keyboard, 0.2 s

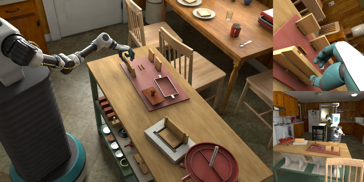R -48 1141 1478, 34 89 -30, 90 -21 39, 26, tips 15 27 124, 24 68 125, 7 67 125, -10 40 66, -22 40 59. Base. Camera 1244, 0 69 72, 100 -1 0

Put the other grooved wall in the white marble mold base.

> d2 f11 w1 x8 thumb 0 3 0 index 0 -3 0 middle 0 -3 0
